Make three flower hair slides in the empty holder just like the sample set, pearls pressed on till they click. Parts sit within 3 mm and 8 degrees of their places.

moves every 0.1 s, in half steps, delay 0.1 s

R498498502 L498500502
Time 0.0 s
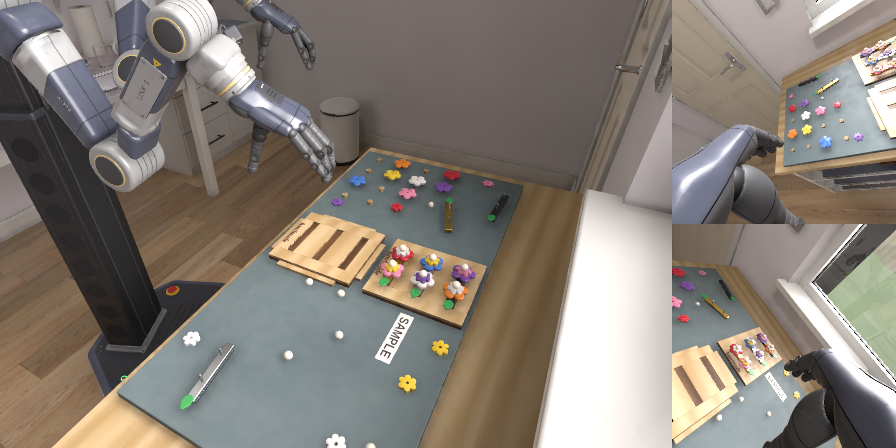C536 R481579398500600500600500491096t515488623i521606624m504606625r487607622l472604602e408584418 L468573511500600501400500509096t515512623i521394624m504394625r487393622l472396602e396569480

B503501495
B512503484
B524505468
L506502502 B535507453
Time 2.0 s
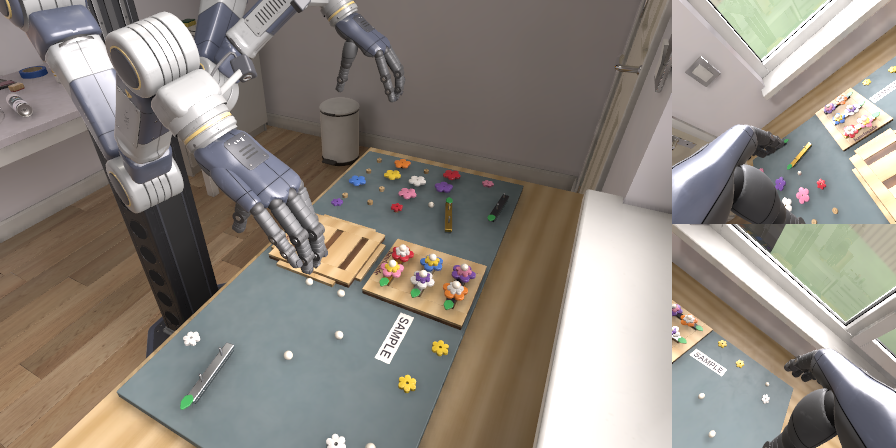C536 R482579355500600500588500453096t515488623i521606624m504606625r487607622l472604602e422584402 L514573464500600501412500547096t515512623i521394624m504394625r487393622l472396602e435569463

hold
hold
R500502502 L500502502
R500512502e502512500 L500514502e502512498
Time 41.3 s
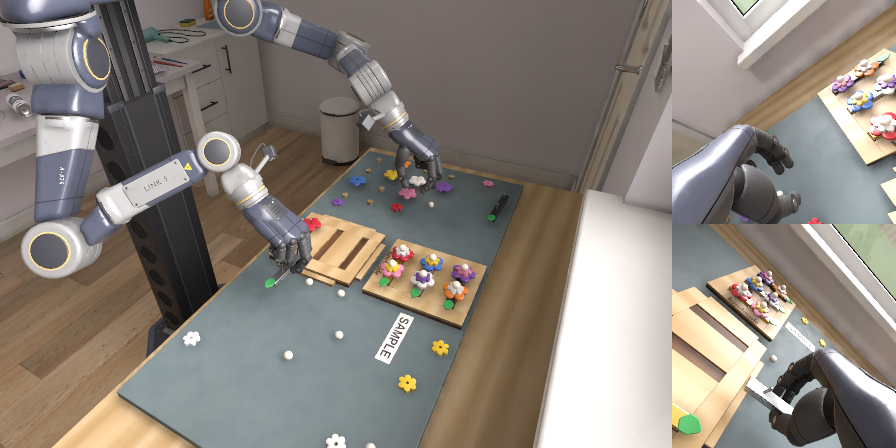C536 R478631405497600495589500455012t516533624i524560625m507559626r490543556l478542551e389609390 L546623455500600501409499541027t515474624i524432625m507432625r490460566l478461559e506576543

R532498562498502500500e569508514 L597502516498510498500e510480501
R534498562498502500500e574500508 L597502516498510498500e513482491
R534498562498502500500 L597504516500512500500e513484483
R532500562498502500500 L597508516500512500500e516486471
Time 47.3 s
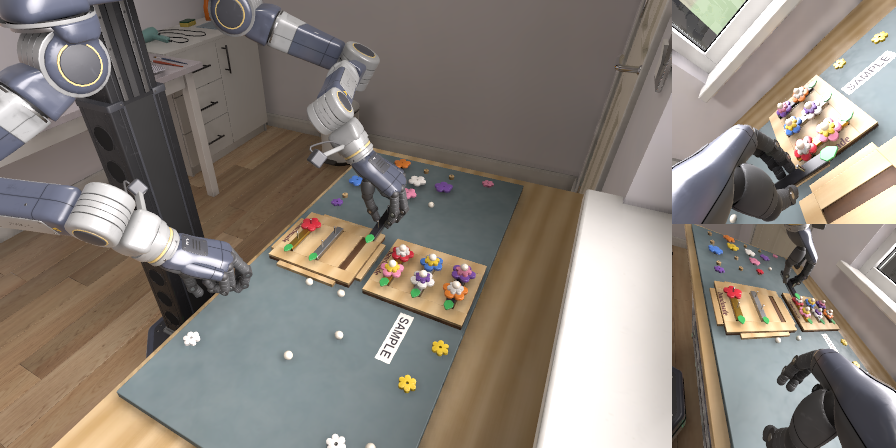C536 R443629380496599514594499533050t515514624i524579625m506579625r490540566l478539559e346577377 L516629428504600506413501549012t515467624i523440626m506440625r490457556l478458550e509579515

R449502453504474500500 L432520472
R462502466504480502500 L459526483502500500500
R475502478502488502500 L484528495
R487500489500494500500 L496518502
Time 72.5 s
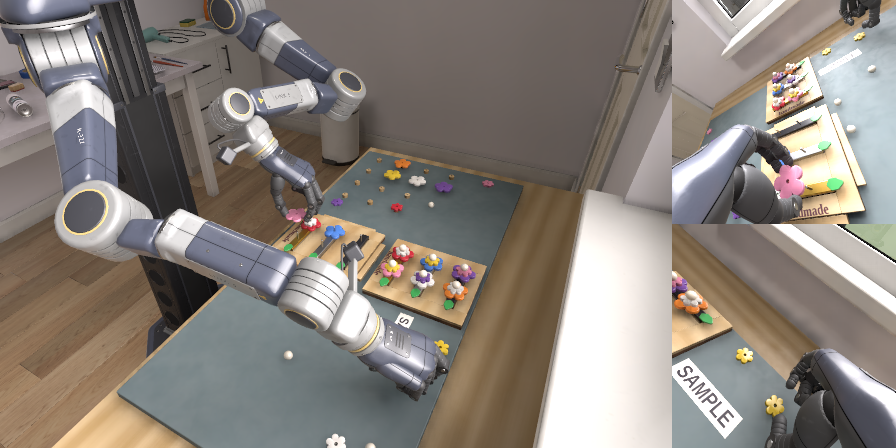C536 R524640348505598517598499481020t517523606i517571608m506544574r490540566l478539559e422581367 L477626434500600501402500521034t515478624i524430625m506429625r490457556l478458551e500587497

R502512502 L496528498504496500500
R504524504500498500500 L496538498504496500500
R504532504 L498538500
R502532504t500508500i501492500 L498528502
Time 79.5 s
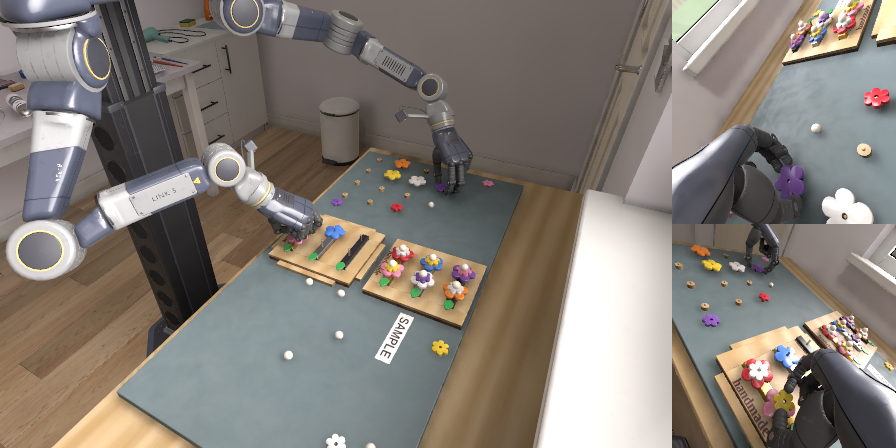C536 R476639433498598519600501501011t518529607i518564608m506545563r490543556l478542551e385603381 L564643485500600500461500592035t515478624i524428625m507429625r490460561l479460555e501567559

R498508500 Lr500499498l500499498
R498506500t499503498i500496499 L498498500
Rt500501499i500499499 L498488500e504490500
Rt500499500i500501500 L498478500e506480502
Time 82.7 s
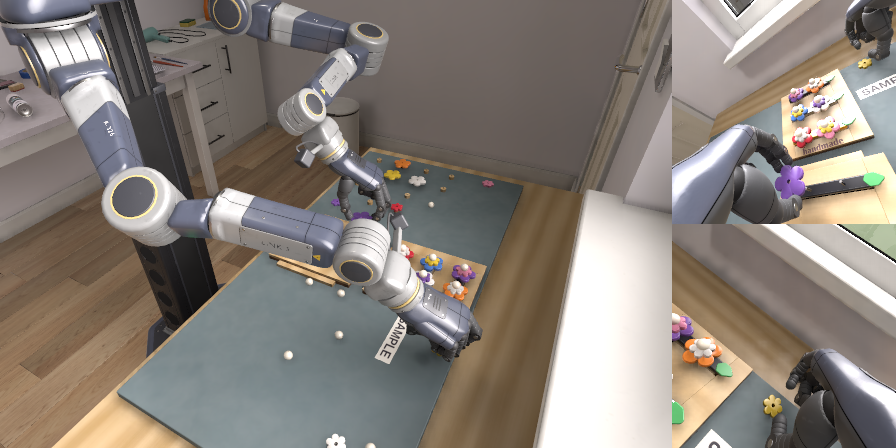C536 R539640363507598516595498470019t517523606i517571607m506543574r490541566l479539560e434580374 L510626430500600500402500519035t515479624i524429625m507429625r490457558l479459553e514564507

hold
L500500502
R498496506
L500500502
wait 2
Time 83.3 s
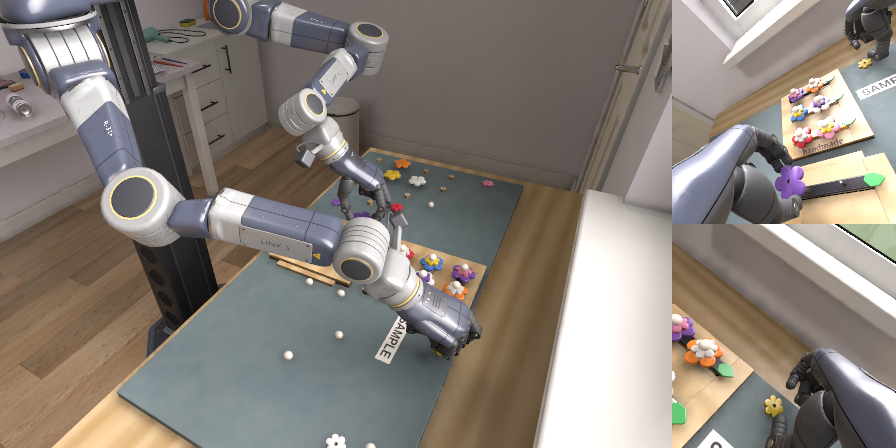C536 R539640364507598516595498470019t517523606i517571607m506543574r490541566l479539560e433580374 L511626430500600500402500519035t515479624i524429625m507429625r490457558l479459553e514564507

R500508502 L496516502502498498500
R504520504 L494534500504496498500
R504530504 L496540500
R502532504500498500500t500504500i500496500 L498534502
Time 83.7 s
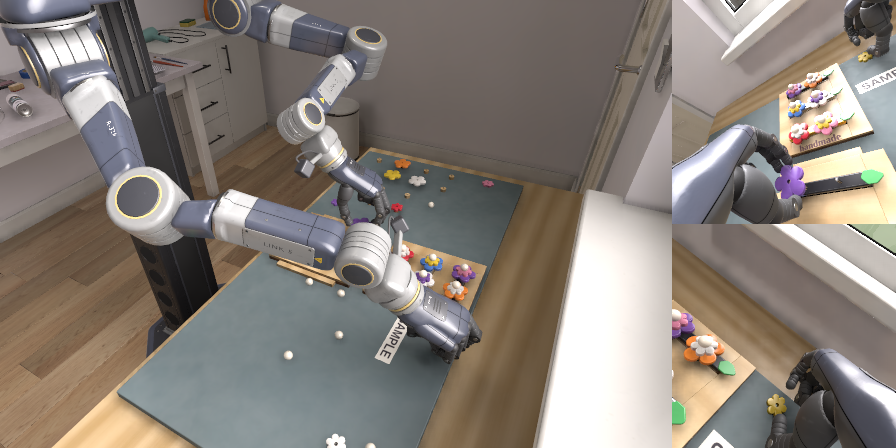C536 R540644364507598516595499470019t517523606i517571607m506543574r490541566l479539560e435581376 L510632430501600503402500517035t515479624i524429625m507429625r490457558l479459553e512568505

R498526504t501509500i501492500 L498522502
R498518504t500503500i500498500m500500499r500500499l500500499 L498512502
R496510502i500498500m500500501r500499500l500499500 L498506502e500498498
Rt499496500 L498504502e500498498
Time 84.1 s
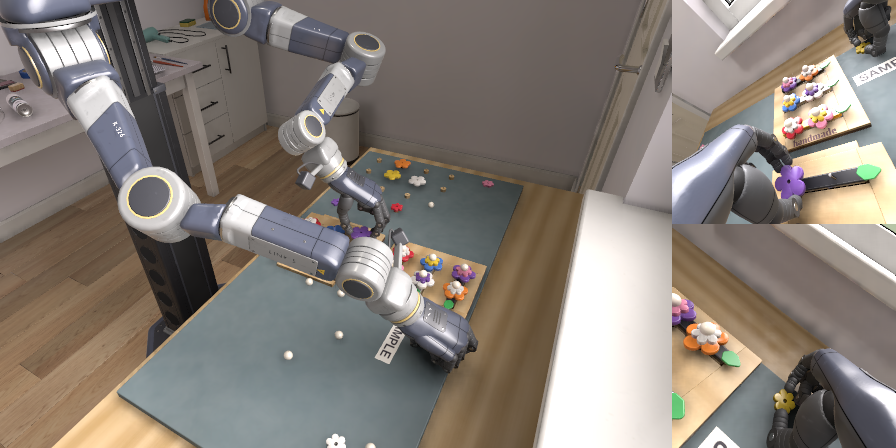C536 R540648364507598516596498471011t517529606i517567607m506543574r490540566l478539559e437582379 L510635430501600502401500517035t515479624i524429625m507429625r490457558l479459553e512569505

Rt500498500i501496499m500500499r500500499l501500499 L500502500e500498498
Rt500501500i501495499m500500497r500500497l501500497
Rt500501500
Rt500503500i500495499m500500497r500500497l501500497
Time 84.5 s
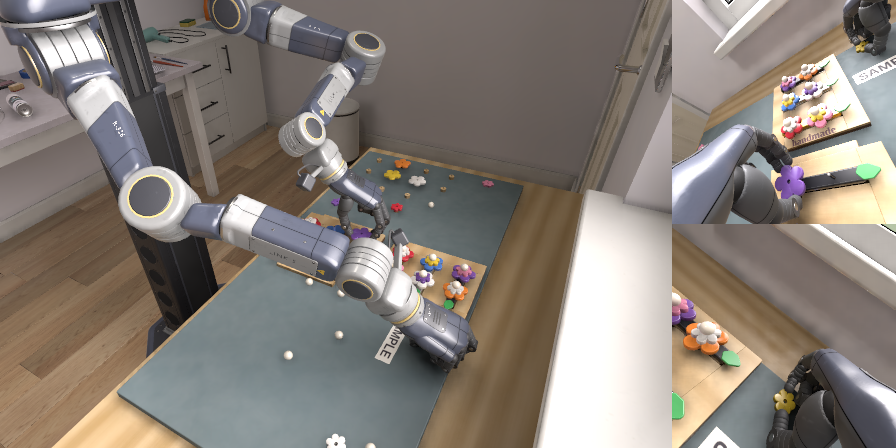C536 R540648364506598516596498471011t517528605i518564607m506543572r490540564l479539557e437582379 L510636430501600502402500517035t515479624i524429625m507429625r490457558l479459553e512569505

Rm500500497r500500497 L498500502
Ri501494498m500500497l501501498 L498508502
R498500502t500503499m500500497r500500497l500500498 L498516502
R498490502 L500516500
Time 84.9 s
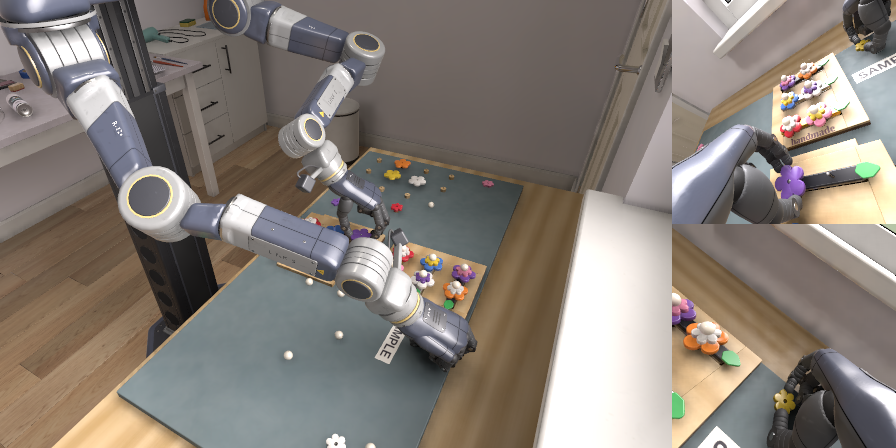C536 R540648364506598516596499471010t518529606i518564608m507543568r490540561l479540555e437582379 L510638430501600502402500517035t515479624i524429625m507429625r490457558l479459553e511570505

R496480504m500500497r500501497l500500498 L500512500t500495499i500502500m500502500
R493468510t500502498i501495498m500500497l500501498 Lt500498500i500501500m500501500
R487460517500498500500t499501499i500497499m500501498l500501499 L498500502500498500500t500501500i500499500m500499500
R478460533500496500500m500501500r500502500l500501500 L498498502t500502500i500498500m500498500
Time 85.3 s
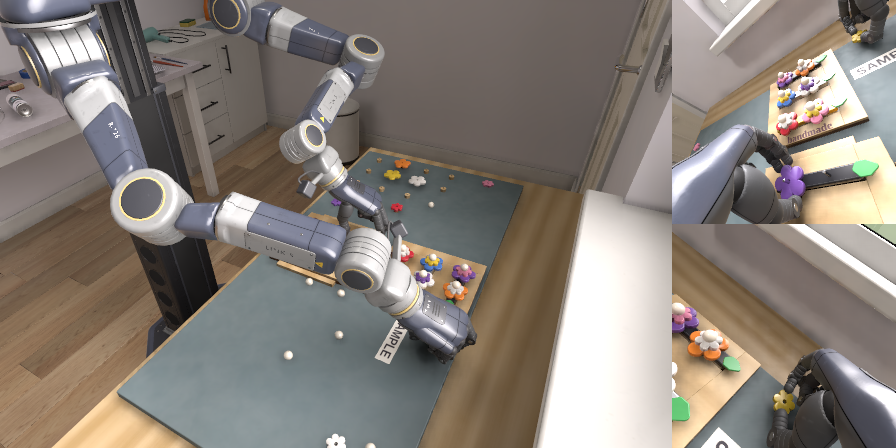C536 R539642366506598516596498471010t518529606i518564608m507544565r490541558l479540552e433582376 L510639430501600502401500517036t515479624i524428625m507429625r490457558l479459553e511571505

R471466546500496500500m500500502r500501501l500501501e465504478 L498494502500500500500t500503500i500496500m500496500
R467470556500494500500l500500502e465506480 L500480504t500504500i500496500m500496500
R462472562500492500500e467510486 L504468508498502500500m500496500r500501501l500500501
R462478564500492500500i501496499 L516468531498506500500t500503500i500497500m500496500r500502504l500501504
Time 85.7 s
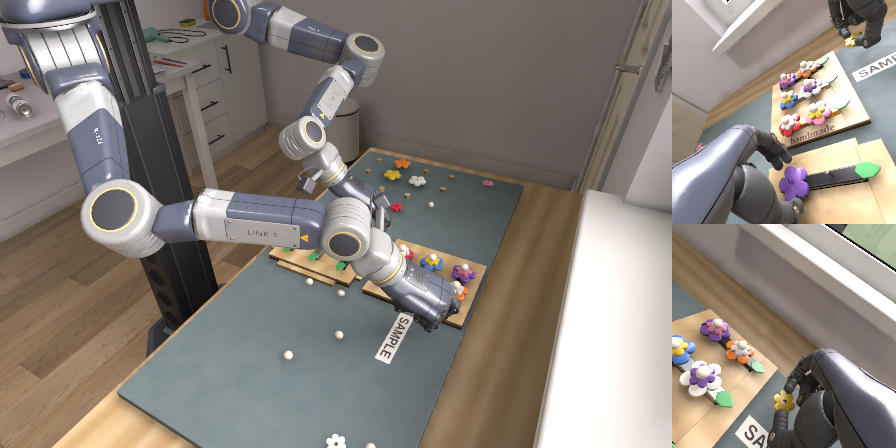C536 R532636377506598516597498476010t517529606i518564608m507544567r490542559l478540554e425584371 L510636430500600502402500517044t515483624i524424625m507424625r490458559l479459553e512569506

R462480564500492502500t500502498i501495498m500500499l500500499 L535474558500510500500r500501504e518474571
R462482566502492502500m500501498r499501499l500501498 L547480577500512500500r500501505l500501504e516468597
R462484566502492500500t500503498r499501498 L553486587500514500500r500501503e507468611
R462486566500494500500m500501498l500501498 L553490591500514500500r500501503l500500502e497466616
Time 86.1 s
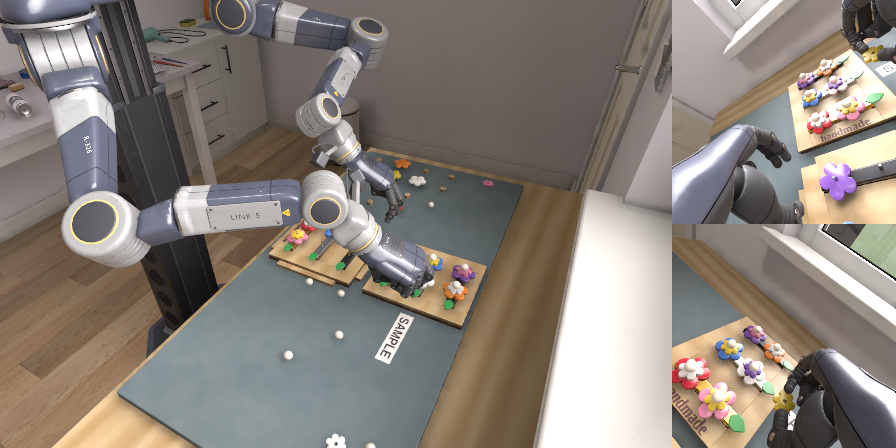C536 R524632391505598517598498481011t517529606i518564608m507545565r490542558l478541553e418588370 L520631445501600502403500526048t515485624i524422625m507422626r490460564l478461558e515563526

R460488564500494500500m500500498r500501498 L553490589500514500500e487464613
R460488564500492500500t500502499 L555492589500514500500e475468609
R460490564500492502500 L555496589500514500500e468466604
R462490564500492502500t500501499i501496498 L553496589498514500500e462460594
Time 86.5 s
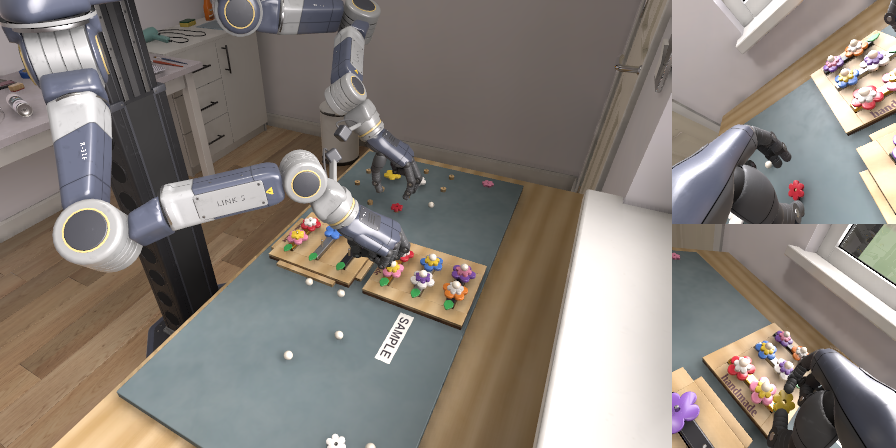C536 R515630405504599517599498486011t518529606i518564608m507545563r490543557l478542551e414591372 L532630465501600501407500536048t515485624i524422625m507422626r490460566l478460559e509555550

R462492564502492500500m500500502r500499501l501500501 L553498589498514500500e461454580
R460492564502492500500i500497499m500500503r500499502l501499502 L553500589500514500500e460456570
R460492564500492500500r500499503 L553500585500514500500e465456552
R460494564500492500500m500500502l501499502 L548504575500512500500
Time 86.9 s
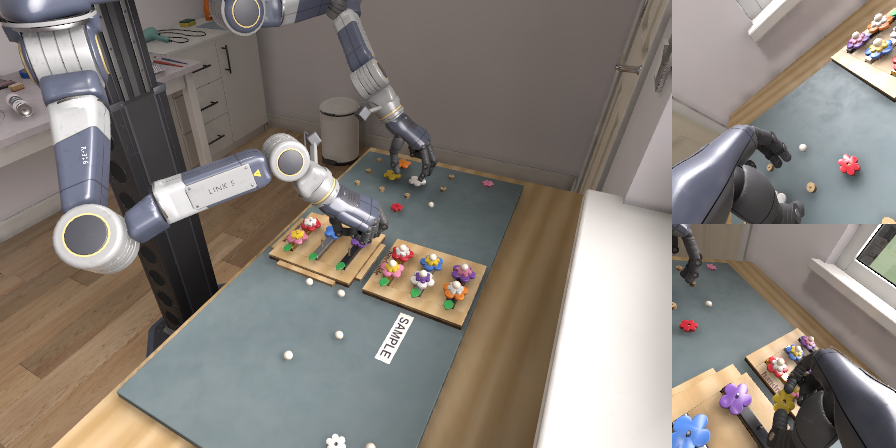C536 R507628419503598517600498492011t518529606i517564608m507544566r490542559l479541553e412594374 L544630485500600500411500546048t515485624i524422625m507422626r490460566l478460559e501545566

R460496564500492502500 L536508560500510500500
R462498558500494502500e501510510 L520516537
R467500552500494500500e502508508 L509520515500502500500
R473504542500494500500 L500514502
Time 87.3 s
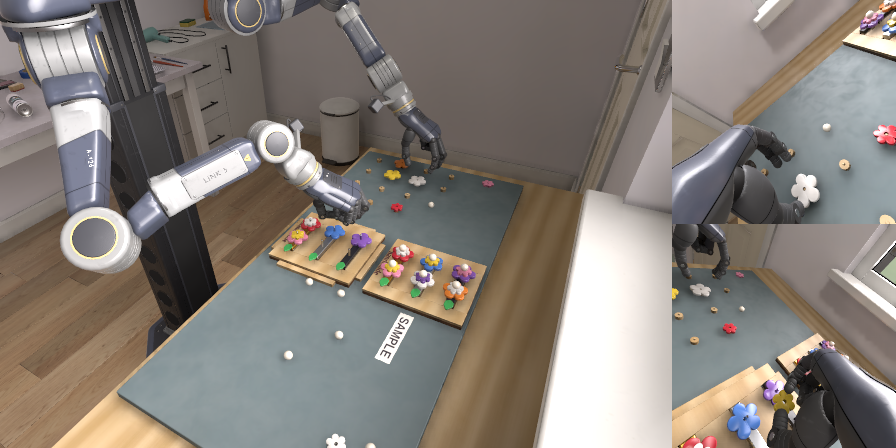C536 R499628432502599517600499497011t518529606i517564608m507544567r490542560l479540554e411597376 L549634494500600500414500550048t515485624i524422625m507422626r490460566l478460559e498542569

R480510531
R487514515
R494516506
hold
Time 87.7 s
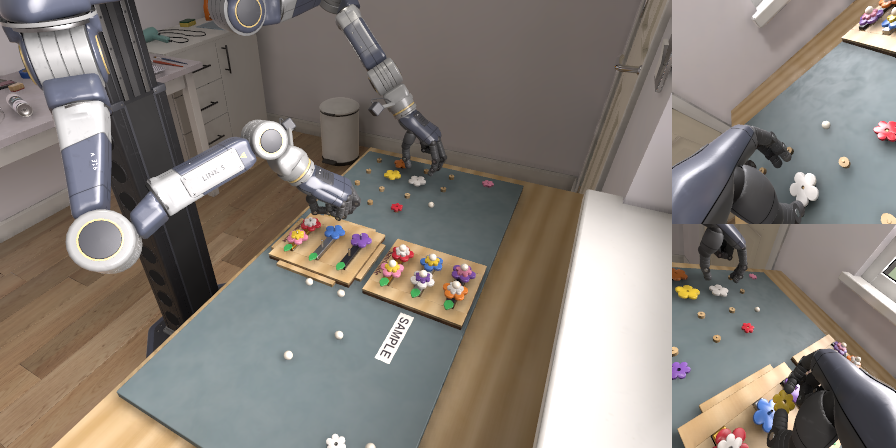C536 R496631437501599517600499498011t518529606i517564608m507544567r490542560l479540554e410599378 L549634494500600500414500551048t515485624i524422625m507422626r490460566l478460559e498543569

R498502498
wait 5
R498500498
L496498498
R498500498
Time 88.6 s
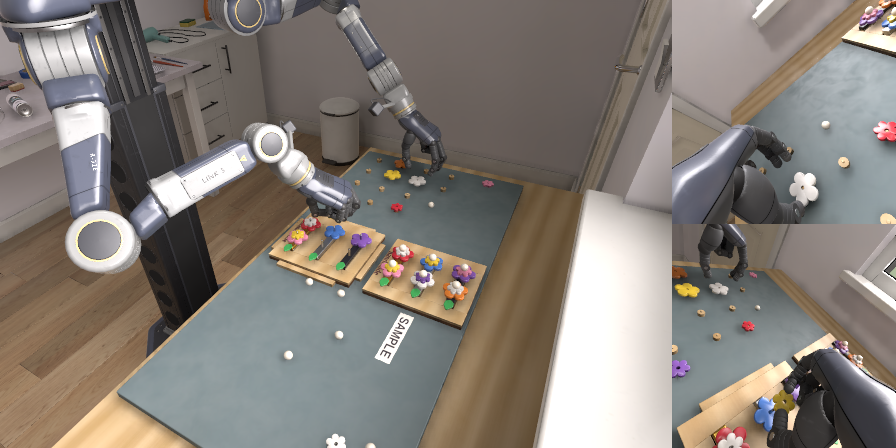C536 R496631436501599517600499498011t518529606i517564608m507544567r490542560l479540554e410599378 L549634494500600500414500550048t515485624i524422625m507422626r490460566l478460559e498543569

hold
hold
R496512502504502500500 L496510500
R496526504508502500500 L496520500500498500500
R496528502506502498500 L496530502
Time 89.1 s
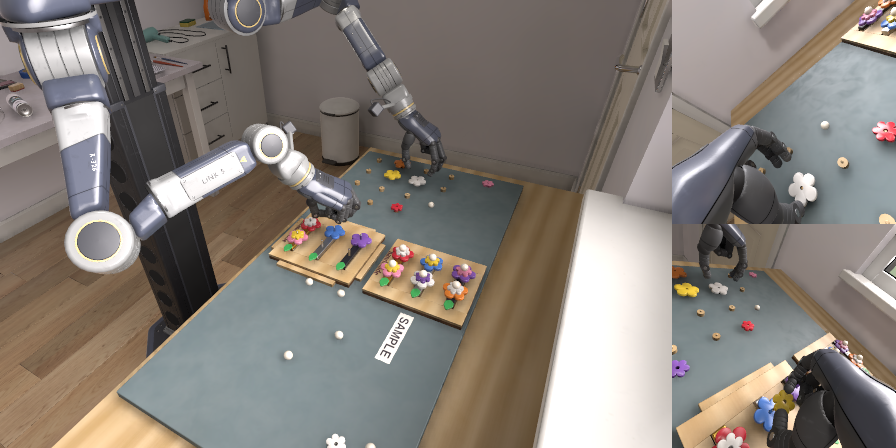C536 R496633437501598519600499498011t518529606i517564608m507544567r490542560l479540554e408601379 L549636493500600500414500550048t515485624i524422625m507422626r490460566l478460559e498546569

R496524500 L496532500t500496500i500504500m500505500
R498518500 L498528500t500495500i500505500
R498510500 L498520500t500495500i500505500m500505500
R498506500 L496510500t500495500i500505500m500506500
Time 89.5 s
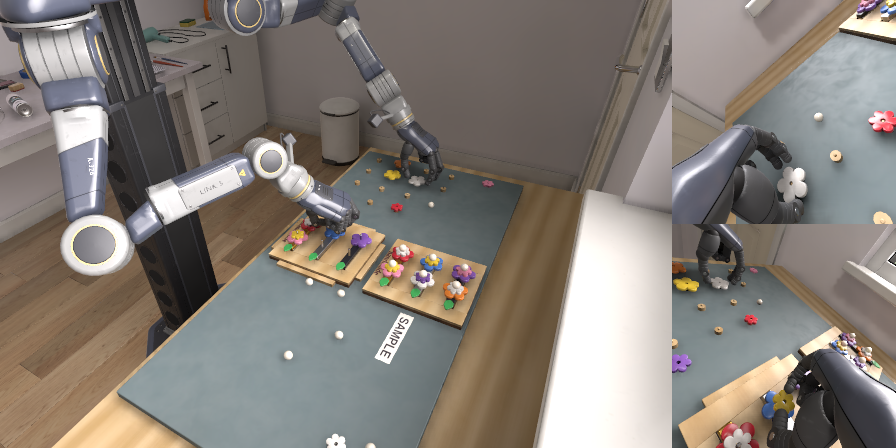C536 R496638437502598521600499497011t518529606i517564608m507544567r490542560l479540554e406602381 L549642494500600500413500550041t515481624i524426625m507426626r490460566l478460559e497552569

R498506500 Lt500496500i500505500m500505500
L498498500t501500500i500501500m500501500
Lt501495499i499501500m500501499r500500499
Lt501491498i499502499m500503498r500500497l501500498
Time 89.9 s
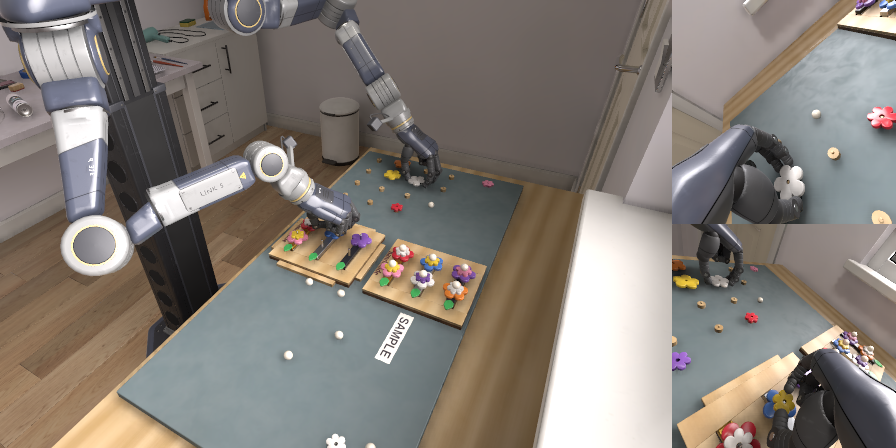C536 R496639437502598521600499497011t518529606i517564608m507544567r490542560l479540554e405603381 L549643494500600500413500550037t515480625i524429626m507428626r490460566l478460559e497552569

Li499503499
Lt500494499i500504499m500504499r500500497l501500497
R498504498 Lr500500497
R498508498 L498496500l500500498
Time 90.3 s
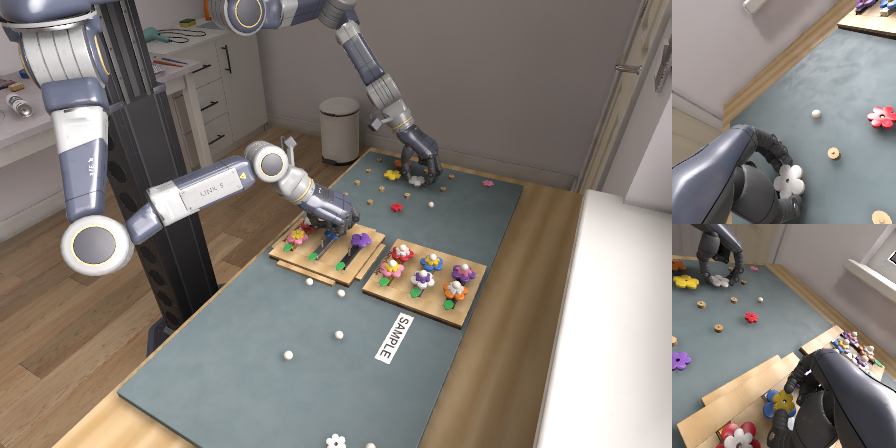C536 R496639437502598521600499497011t518529606i517564608m507544567r490542560l479540554e405603381 L549643494500600500413500550035t515478624i524429625m506428625r490460562l479460556e497552569

R496508500 L498484500r500499498l500500498
R496506500t499500499m500500501 L496470498e504470500
Ri500499500 L485460485500498500500e506472496
R498500500500498500500t500499500i500501500m500500499 L472458470500496500500t499494499r499499499l500499499e506484494
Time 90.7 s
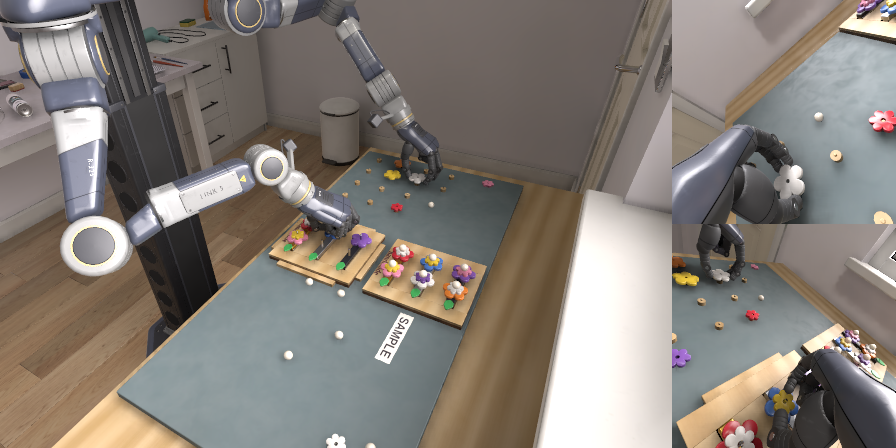C536 R496641437502598521600499497011t517528606i517564608m507544567r490542560l479540554e404603382 L548639493500600500413500550035t515478624i524429625m506429625r491459560l479460554e498548569

R498498500t500498500i500503500m500500499 L459460453500494500500
R498494498500502500500t500496501i499504500 L447466441500492500500
R498482496500502500500t500496500i499505500m500500501e509494489 L442470434500492500500e522524471
R495470490500498500500t500501500i500500499m500499504r500499503l500500502 L440474434500492500500t501494499m500504499r500499499e528522462
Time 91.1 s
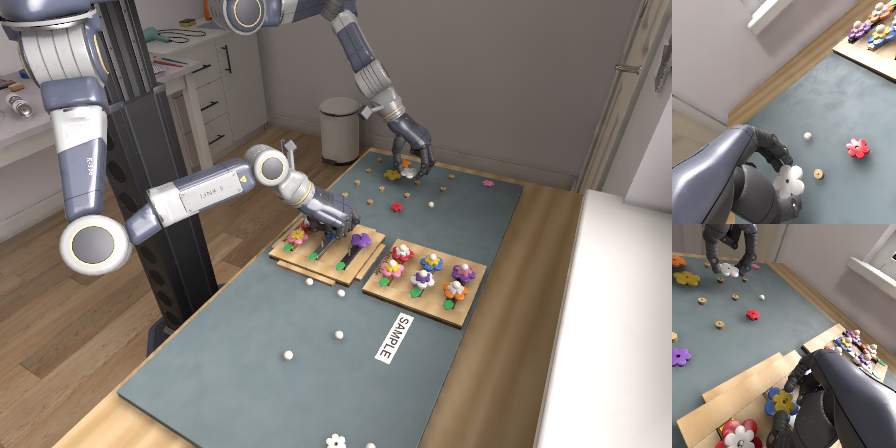C536 R496640437502598521600499497016t517525606i517567608m507544567r490542560l479540554e405602381 L539631482500600500411500545034t514478624i524429625m506429625r490459559l478459553e501551565

R488472461498494500500m500499505r500499504l500498503 L440478432500490500500t501493499m500505499l500500499e533526450
R480480431494492500500m500499505r500499504 L438482432500490500500t501492499i499504500r500499498l500499498e536526438
R473488410492490502500i500499500m500500504r500499503l500499503 L438484432500492500500r500499498e536524428
R472492402492488502500r500500502 L438484432500492500500r500499498e533530420
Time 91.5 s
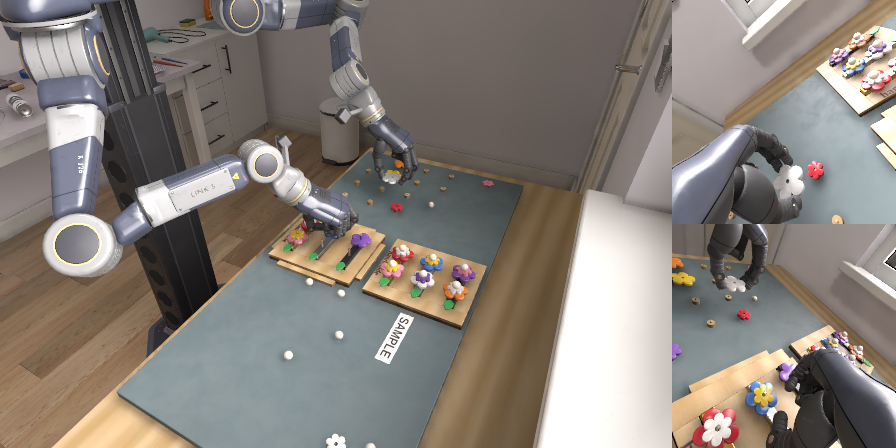C536 R493635426501598518600499502013t517527606i517567607m507543572r490541564l479538557e399596373 L526627468500600500408500539034t515478624i524429625m506429625r490458558l478459552e508556553

R472496398492486500500r500500502 L438488432500490500500e531528412
R472498396492486500500l501501501 L440488432500490500500e526526403
R470498398492488500500 L440490432500492500500e518526399
R470498398492488500500 L438492432500492500500t501493499m500504499e512524397
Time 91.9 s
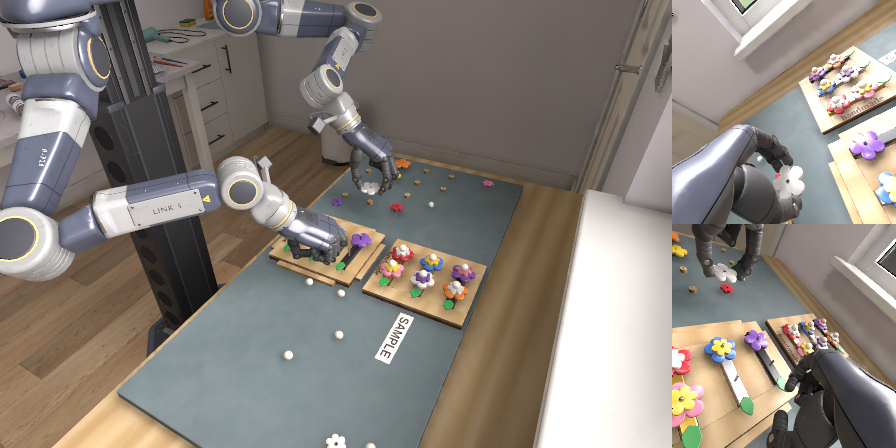C536 R488634403499599512599499511013t517527606i517567608m507543574r490541566l479539559e387586364 L513624452500600500405500532034t515478624i524429626m506429625r490457556l478458551e514562532

R472500400492486500500 L438492432500490500500t501494499i500503499m500503499e505522392
R472500398492486500500 L438492434500490500500r500501501l501501501e495520391
R472502398492488500500 L440494434500492500500e488518399
R472504402492488498500 L444498438500492500500t500494499e480516405
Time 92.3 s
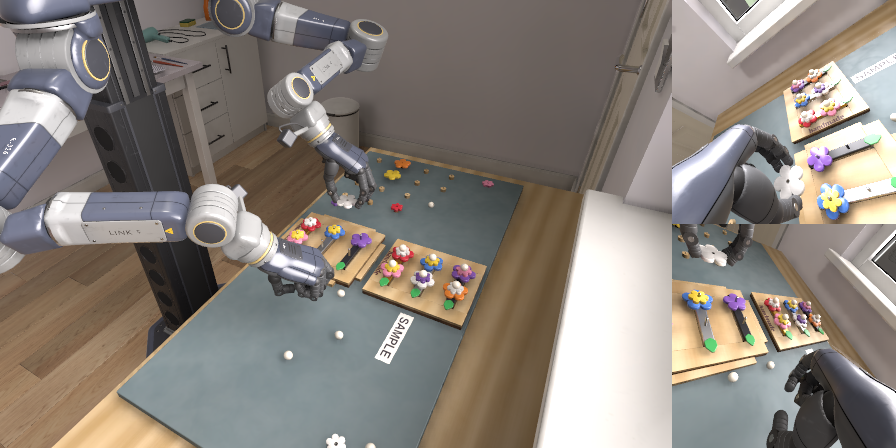C536 R482635380499600506598500521013t517527606i517567608m507543574r490541566l479539559e379578361 L500622437500600500403500525034t515479624i524430625m506429625r490458557l478459552e513567509

R475506414492488498500 L451502447498492500500t500493499e477514420
R480510431492490500500 L460506460t500494499e480510441
R488518459494494500500 L477514479500498500500r500500501
R495520484 L492518496
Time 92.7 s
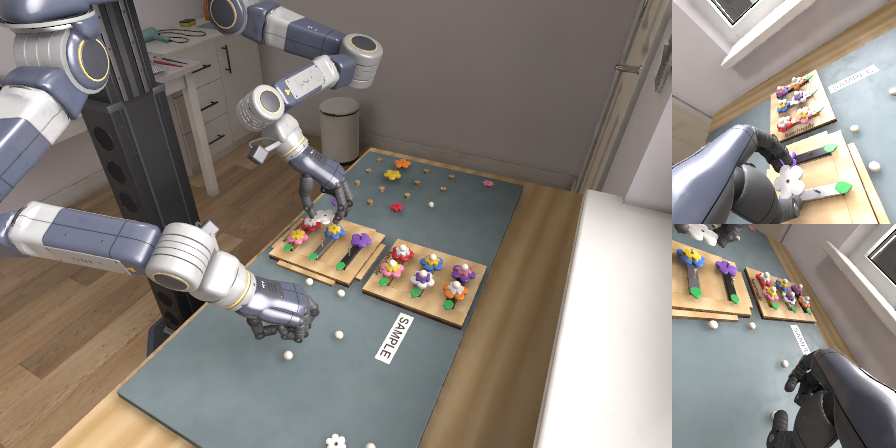C536 R477637362500600501596500528013t517527606i517567608m507543574r490541566l479539559e376578361 L490624426500600500402500521034t515479624i524430625m506429625r490458558l479459552e509569495

R498514498 L500512502l500500501
hold
hold
hold
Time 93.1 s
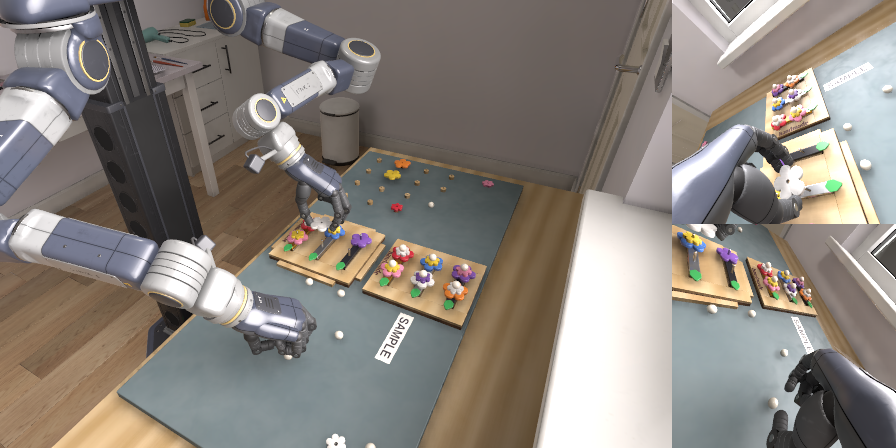C536 R477640360500600500596500529013t517527606i517567608m507543574r490541566l479539559e376579362 L490626426500600500402500521034t515479624i524430625m506429625r490458559l478459553e509570495

hold
R500498504
R502498506 L502500506
hold
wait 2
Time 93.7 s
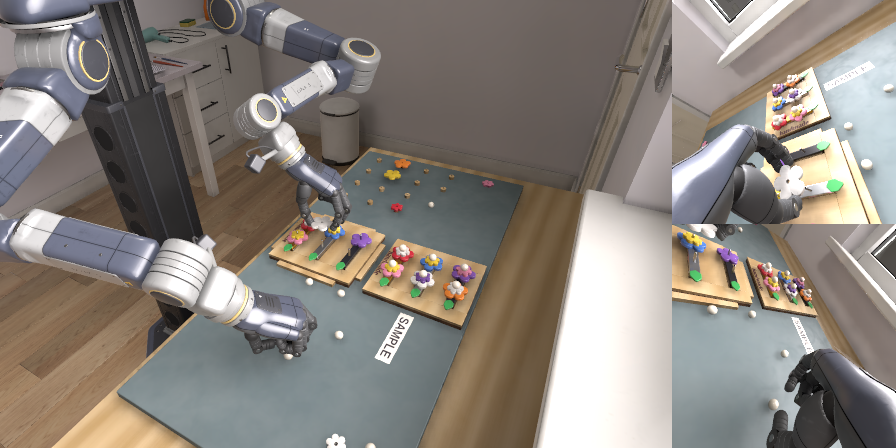C536 R477640361500600500596500529013t517527606i517567608m507543574r490541566l479539559e377579361 L490626426500600500402500521034t515479624i524430625m506429625r490458559l478459553e509570495

R502508502 L496516500500496500500
R504518502 L494534498500494502500
R504528502 L496540498
R502534502t500504500i500496500 L500534500500498500500
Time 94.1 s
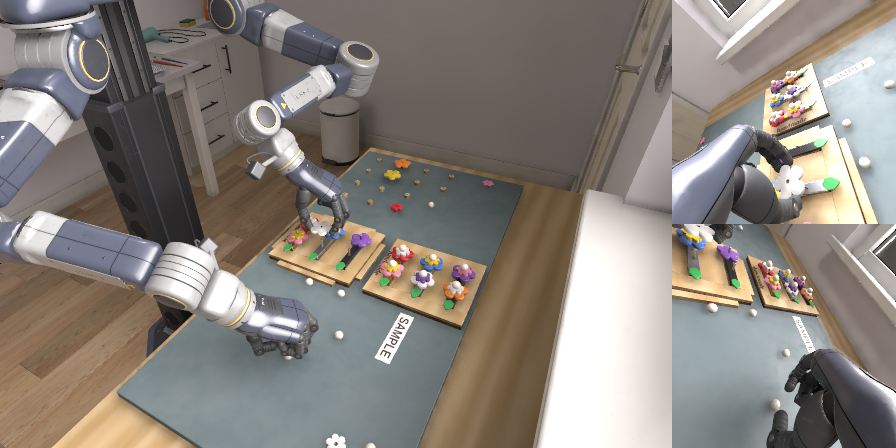C536 R478643361500600500596500529013t517527606i517567608m507543574r490541566l479539559e378581362 L490631426499600500402499518034t515479624i524430625m506429625r490458559l478459553e507574495

R500528502t500505500i500495500 L498522504e496506498
R500520502 L498512504e500498498
Ri500495500 L500506502
Ri500495500 L500504502
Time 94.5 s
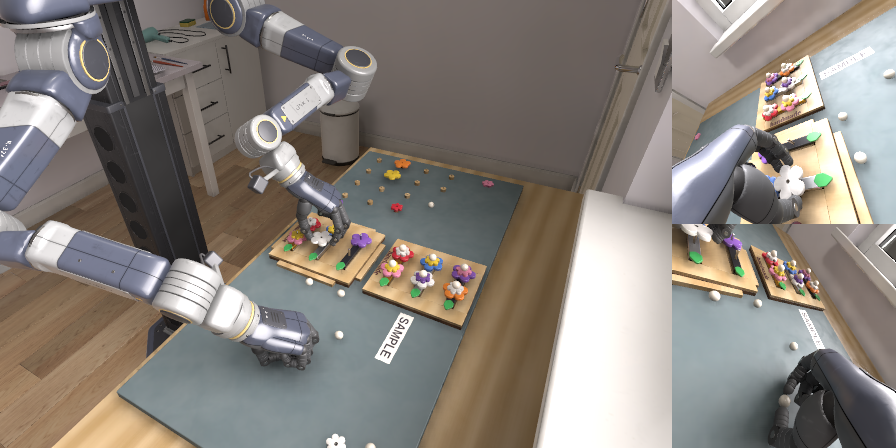C536 R478648361500600500596500529006t517532606i518562607m507543574r490541566l479539559e379583364 L490636426499600501402499517034t515479624i524430625m506429625r490458559l478459553e507574494

Rt500501500 L500502502
Rt500502500i500496500
Rt500501500i500499500
R496502502t501501499i501498499r500500499
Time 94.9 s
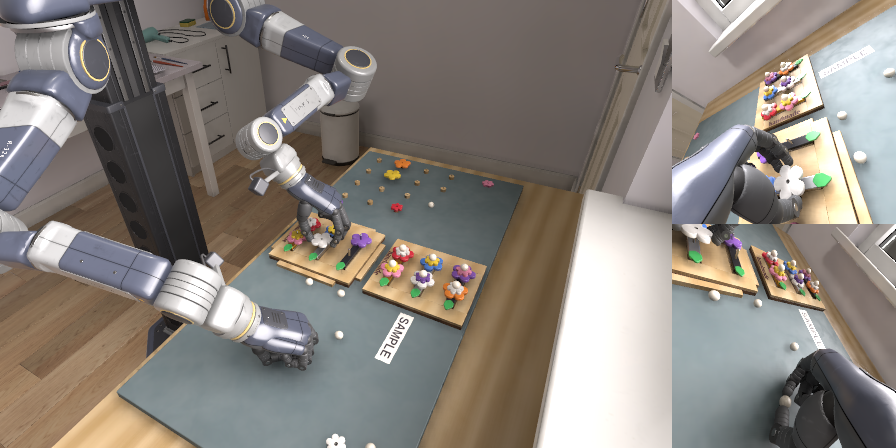C536 R478648361500600500596499529003t517533606i518559608m507543574r490541566l479539559e379583364 L490636426499600501402499517034t515479624i524430625m506429625r490458559l478459553e506575494

Rt501503498i501495498m500500497r500500497l500500497 L498500502
Ri501495498 L500508502
Rt500504498m500500497r500500497 L500516502
Rt500504499m500500497r500500497l501500498 L500516502
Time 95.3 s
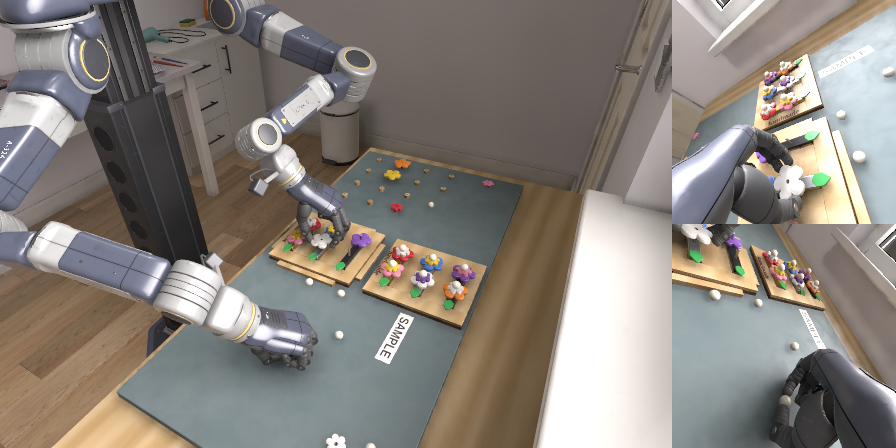C536 R478648361500600500596499529002t518534606i519558607m507543571r490541563l479539557e379583364 L490638426499600501402499517034t515479624i524430625m506429625r490458559l478459553e506575495

R498500502i500495498m500500497l501501498 L498510502t500495499i499502499m500502499
R498492502m500500497r500500497l501501498 L498504502t500498500i500501500m500501500
R498480502m500500497r500500497l500500498 L500500502498498500500t500501500i500499500m500499500
R500468508 Lt500502500i500498500m500498500
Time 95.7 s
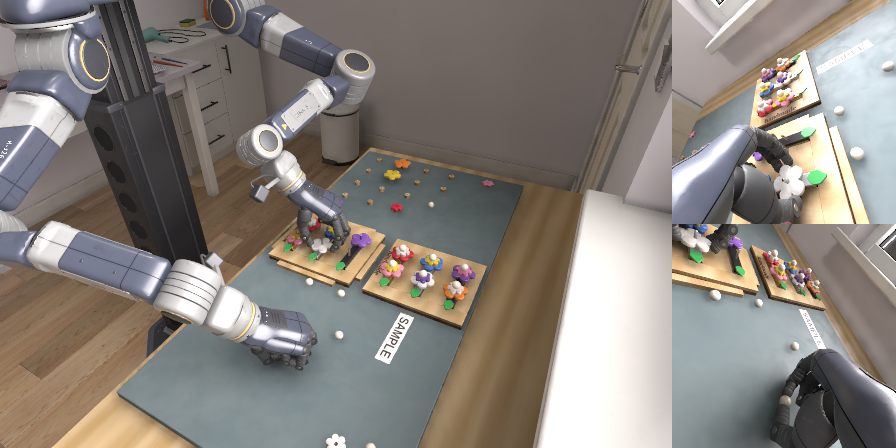C536 R478647361500600500596500529002t518534606i518558607m507544568r490541560l479540554e378583363 L490640425499600501402499517036t515479624i524429625m506428625r490458559l478459553e506576495

R499462520i501496498m500500497r500501497l500500498 L500494504500502500500t500503500i500496500m500496500
R500462536 L500480506t500504500i500496500m500496500
R499468546 L502468508t500503500i500496500r500501502l500500501
R498480532m500501498r499501499l500501499 L502476506m500498500r500500503e495518514
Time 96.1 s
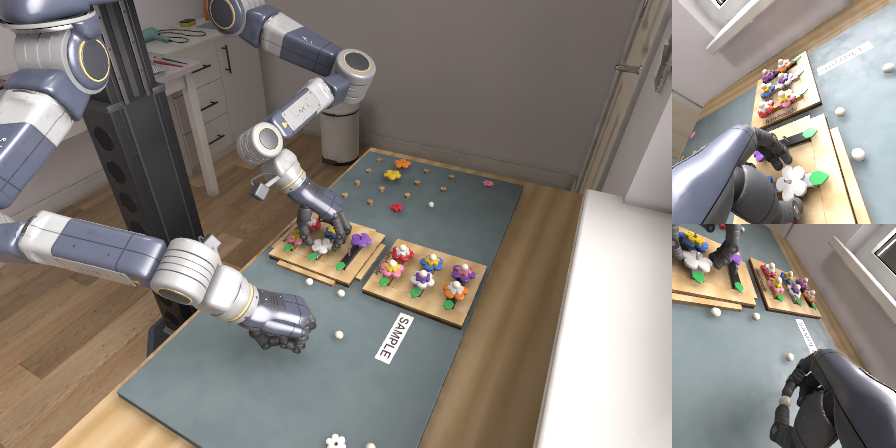C536 R478640366500600500596500529002t518534606i519558607m507544565r490541557l479540552e377580362 L490637426499600500402499518043t514483624i524425625m506424625r490458559l478459553e507575496

Lr500500504l500500502e477554521
Lt501500500e466568524
R500500502r500501499l500501499 Ll501502503e461568522
Lr500500502l501502503e457564519
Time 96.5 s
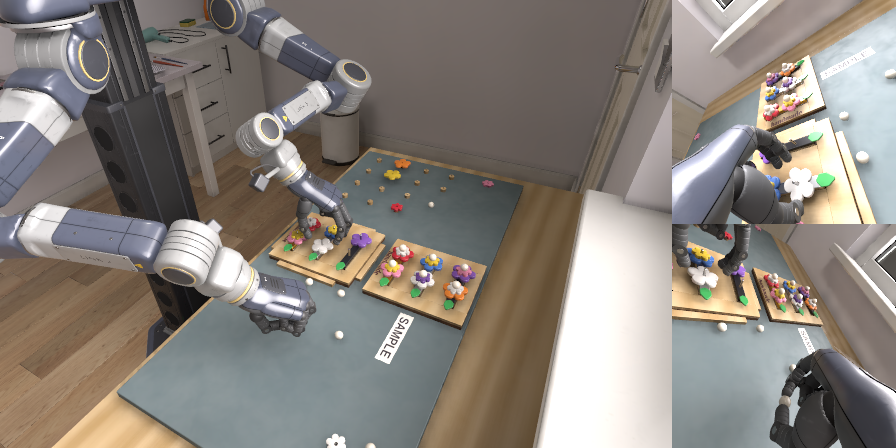C536 R478638368500600500596500529003t518534606i519558607m507545563r490542557l478541551e376580362 L490635426499600500402499518045t515484624i524423625m507423625r490458563l478459555e500588500

Ll501501503e453560517
Lr500500502l500500502e449556515
Lr500501501e445552513
Lr500501501l500500501e445548511
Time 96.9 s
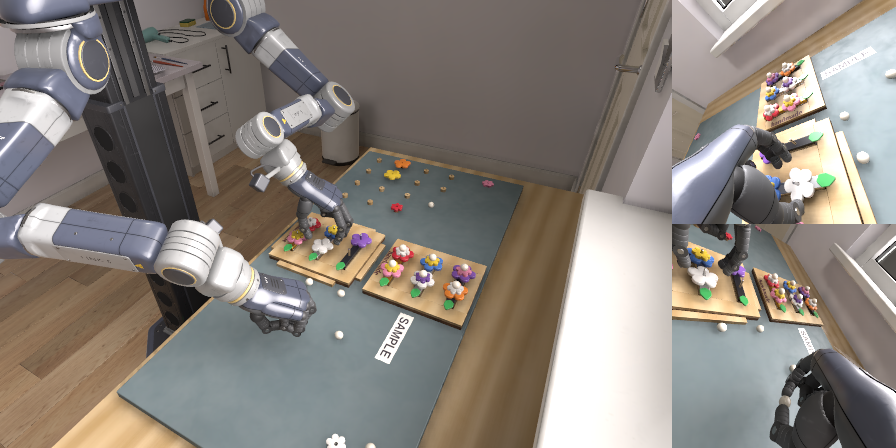C536 R478638369500600500596500529003t518534606i519558607m507545563r490543556l478542551e376580362 L490635426499600500402499518045t515484624i524423625m507423625r490458565l479461559e489601503

Le443542507
L500500502r500501501e444538505
Le444534503
R499496510 L503498510500502500500t500501500i499498500m500499500e449530511
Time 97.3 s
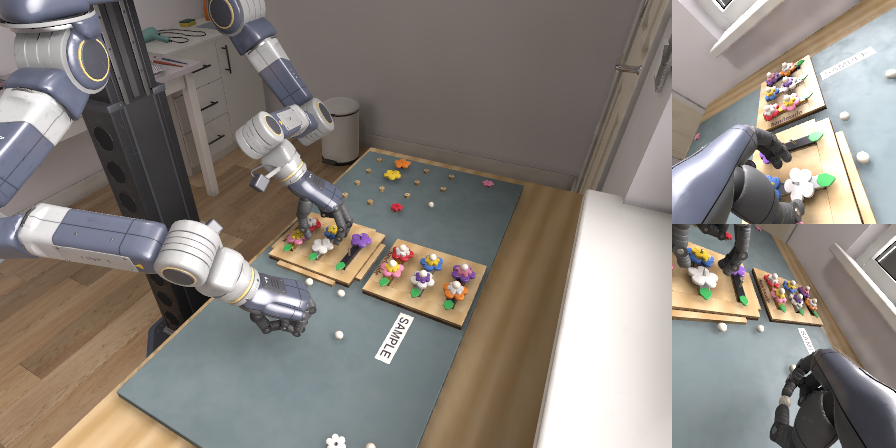C536 R478638369500600500596500529003t518534606i519558607m507545563r490543556l478542551e377580362 L490635426499600500402499518045t515484624i524423625m507423625r490460566l479461559e476609504

R498486534 L520490539500512498500e459526542
R498480558e500492496 L538484570500520498500i500499500
R500478572e502494496 L549486589498526500500
R500480574 L552488595500530500500e401530572
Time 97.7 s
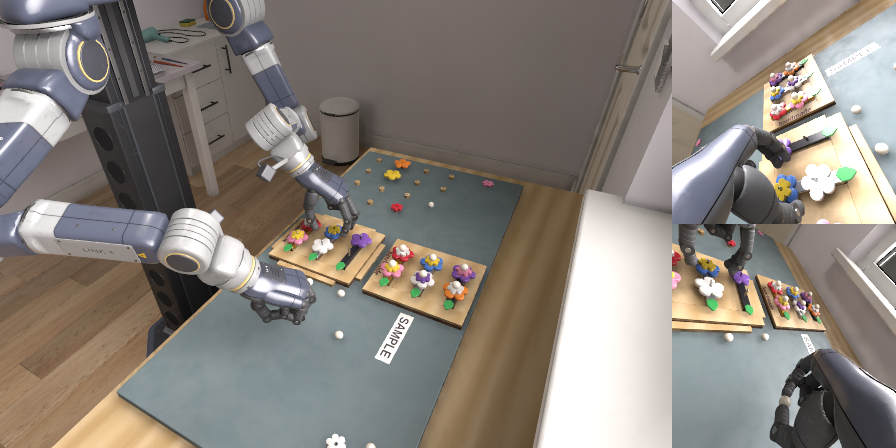C536 R478636377500600500596500529003t518534606i519558607m507545563r490543556l478542551e376579362 L496633436500600501404500528047t515484624i524422625m507422625r490460566l479461559e465615518

R500482572 L552490597500530500500
R498486572 L554492597500530498500
R498488572 L554494597502530498500
R500488572 L554496597502532498500
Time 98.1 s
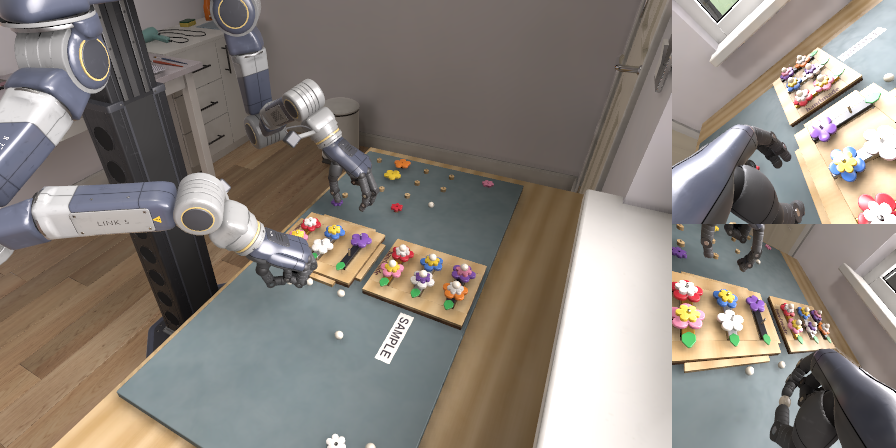C536 R477632393500600500596500529003t518534606i519558607m507545563r490543556l478542551e379582363 L508631457499600499413500549047t515484624i524422625m507422625r490460566l479461559e442619522

R502488572 L556496598500532500500
R500490572 L556496600500530500500
R500492574 L554498599502530498500
R498494574e535522510 L552498597502532498500
